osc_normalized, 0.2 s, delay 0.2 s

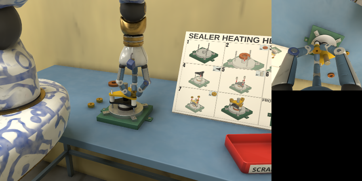R 354 -189 108, -1 -1 -100, 20 98 -1, 20, tips 0 -17 147, 16 9 146, -15 9 146. Base. Camera -280 -458 404, 85 35 -39, 38 -92 0

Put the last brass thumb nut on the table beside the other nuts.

[0.003, 0.002, 0.096, 0.000, 0.000, 0.010, 0.93, 0.000, 0.000, 0.000, 0.000, 0.000, 0.000, 0.000, 0.000, 0.000, 0.000, 0.000, 0.000]
